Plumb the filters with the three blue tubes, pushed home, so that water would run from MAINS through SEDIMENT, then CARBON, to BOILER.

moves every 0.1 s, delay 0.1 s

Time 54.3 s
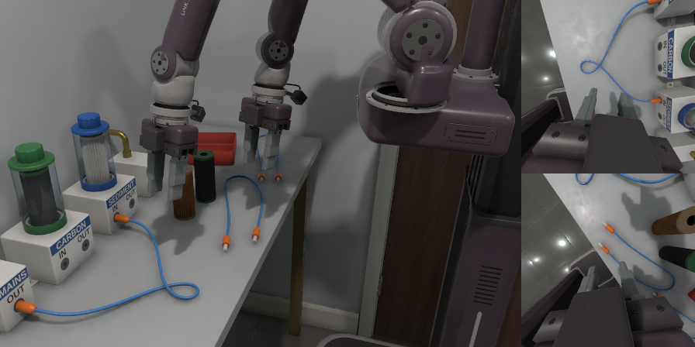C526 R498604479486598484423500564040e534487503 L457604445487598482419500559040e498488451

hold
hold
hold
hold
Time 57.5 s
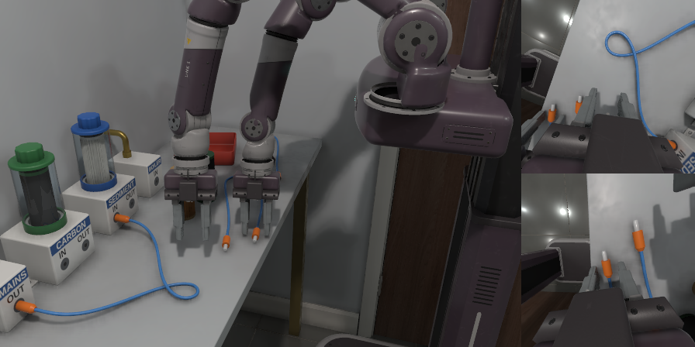C526 R497643474498598479401500511036e524524500 L467632451500598479400500502040e493511459

hold
R502501500500500500500
hold
R502500501
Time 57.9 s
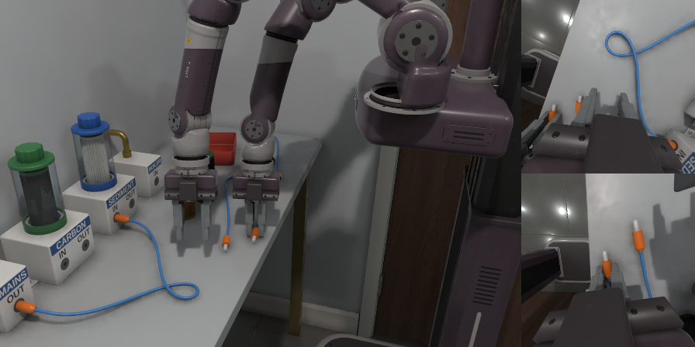C526 R496643474497598480401500511014e524524499 L467632451500598479400500502040e492511459

R502494501 L502499501
R504486501500499500500 L503499504
R510477505500493500500 L508499511500499501500
R521475510500486499500 L513499519500497501500
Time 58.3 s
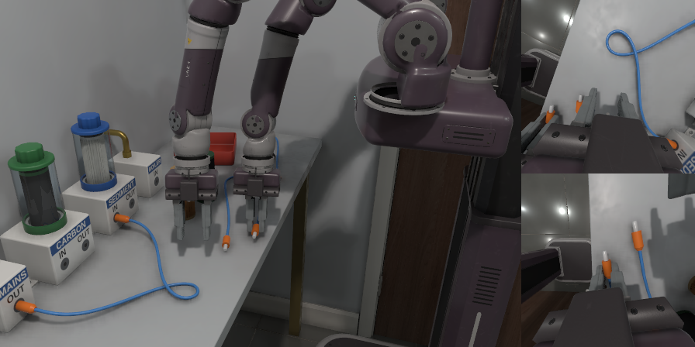C526 R497640474497598480400499510014e524522500 L468632452500598479400500502040e493511459

R533480517500477499500 L518498528500496500500
R542488522500469500500 L521498533501495500500
R543494522500469500500 L520499531501496500500
R538496519500472499500 L518500527501496500500
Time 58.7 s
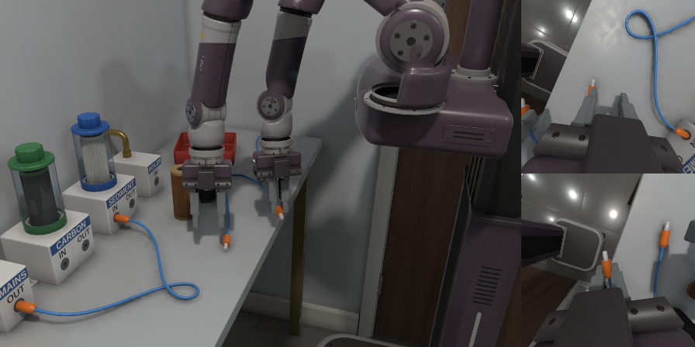C526 R511633481504598480403499474014e530512504 L475631464500598479400499496040e496510467

R530497514500478499500 L514500520500497500500
R520498510500485499500 L510500514500498500500
R511499505 L506499507
R504499502500498500500
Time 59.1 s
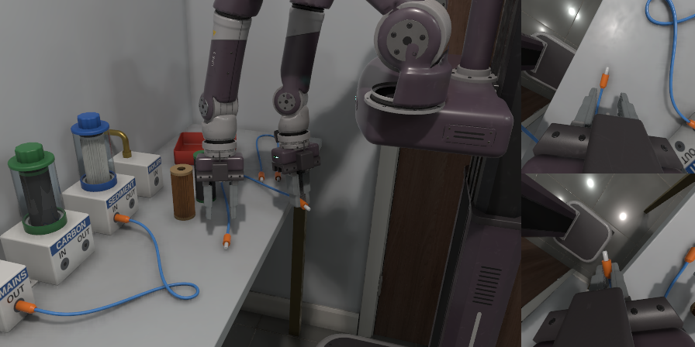C526 R522632487511598482414500449014e534510506 L480632472501598479400499493040e500510474

hold
hold
hold
hold
L503506497500502500496
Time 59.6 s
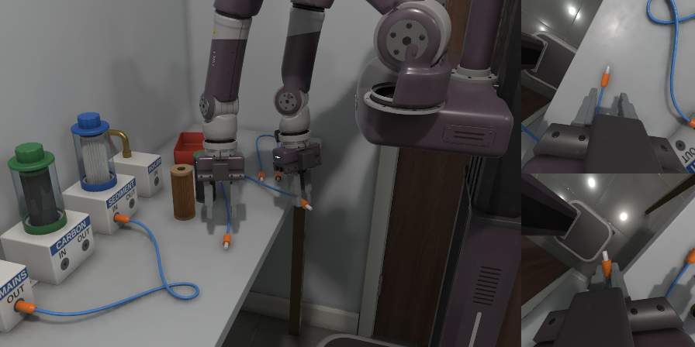C526 R522632487511598482414500448014e535510507 L480632472501598479400499493040e500509474

L506513493500504500500
L508521491500505499500
L507525491500506500500
L505522494500504500500
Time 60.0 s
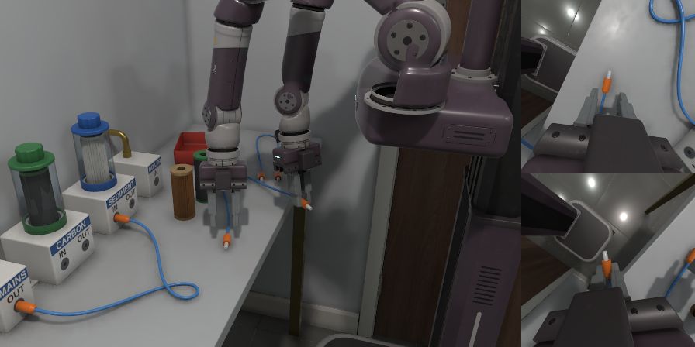C526 R522632487511598482414500448014e535510507 L482637469501598479400500497036e499514473

L502515498
L501508500
L501503501500500500464
hold
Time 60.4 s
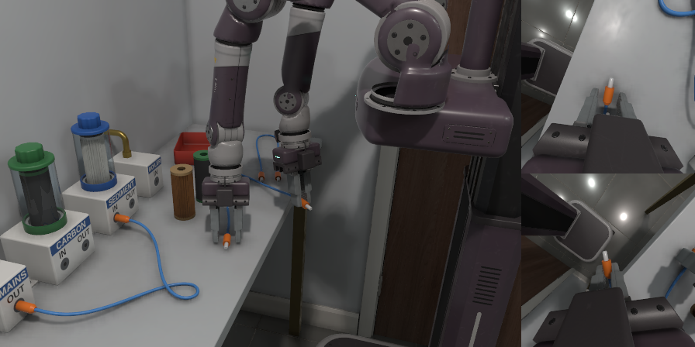C526 R522632487511598482414500448014e535510507 L483644468500598479400500500036e499520473

L502502500500500500500
hold
R501498500 L502500500
R501491500 L502493500
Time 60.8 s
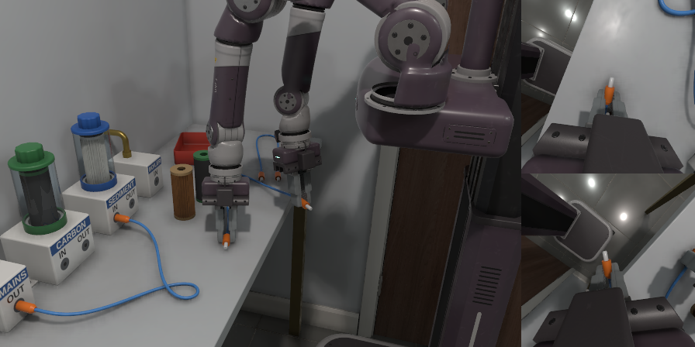C526 R522632487511598482414500448014e535510507 L482644468500598480400500500014e499520473

R501482501 L502482500500501500500
R500473502500503500500 L501465500500503500500
R499468503500508500500 L501453499500506500500
R495465507500517499500 L498443498500512500500
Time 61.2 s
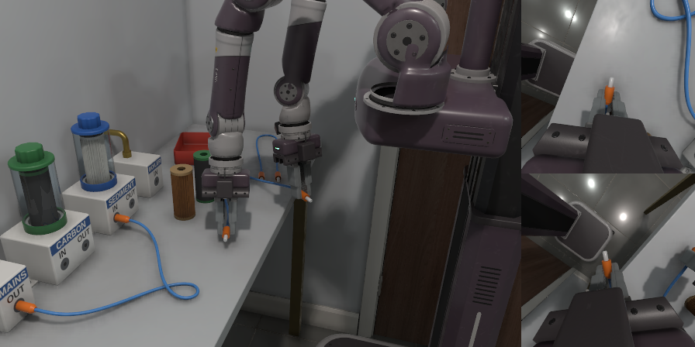C526 R522626487510598482414500450014e536504508 L482637468499598480400500503014e500513472

R492465512501525498500 L496438496500519500500
R488467516500533498500 L495446495499524499500
R486470519500539499500 L494458495499528499500
R485473519500541499500 L493468496500530499500
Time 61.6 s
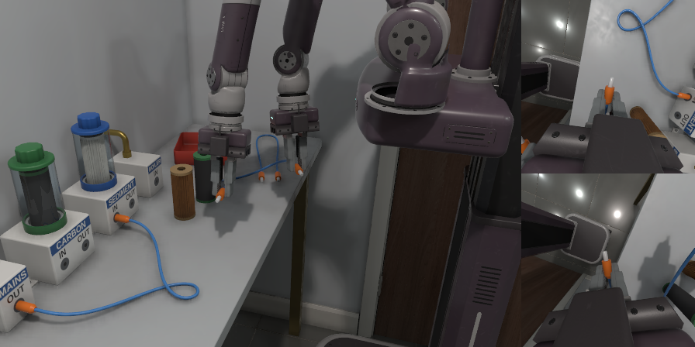C526 R518611491505598479402501482014e539491514 L481613466494598481404499527014e507492468

R484474518500541498500 L493471497500531500500
R482474516500541498500 L495472498500531500500
R481475514500541498500 L497472500500531500500
R480474512500541499500 L498471501499532500500
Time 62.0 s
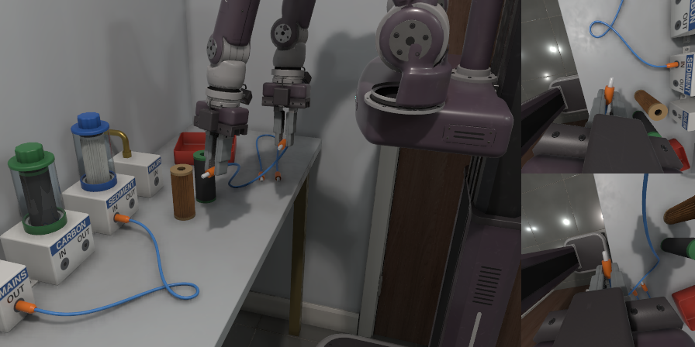C526 R511600499494597478408504540014e542481520 L478601465487598486425500566014e512481464

R480475511500541499500 L499472501499531501500
R479475512499541499500 L499473501500532500500
R479474512499541499500 L498473502500533500500
R479473512499541499500 L498474502499533500500
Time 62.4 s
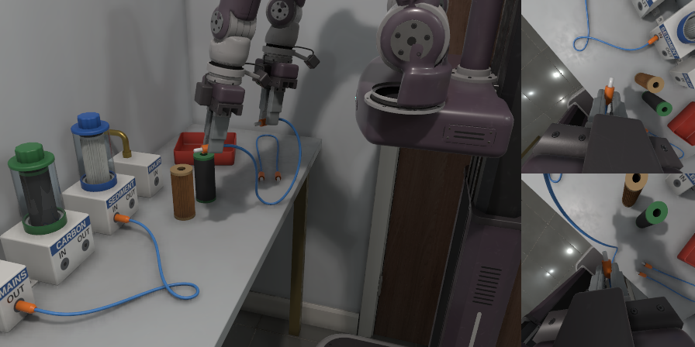C526 R503589504485597484447506584014e542472522 L477589465481598493462499593014e518471460

R480474512498541499500 L498474501499532501500
R482475511498539500500 L499476501500530501500
R484477510499535500500 L499478502500528500500
R488482508500527500500 L500482501500522500500
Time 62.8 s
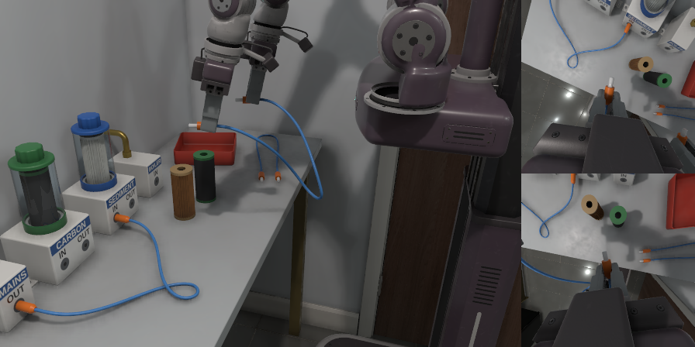C526 R494579509479597491501509600014e546467524 L476579466479598502507499600014e523463456

R492488506500519500500 L500488501500515500500
R496494503 L500494501499508500500
R500498502500503501500
hold
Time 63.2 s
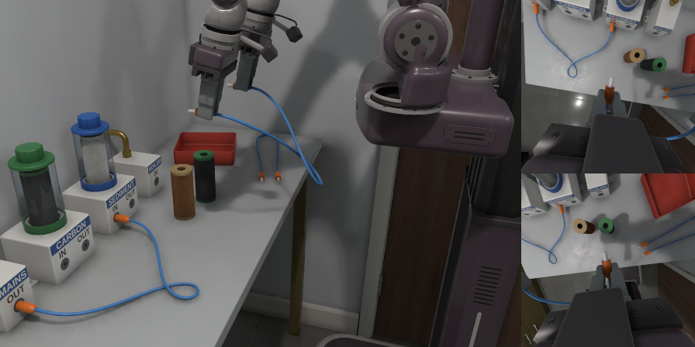C526 R490573511477597497529509595014e547465525 L475573466480598507530500596014e527461454

L502499500
hold
hold
hold
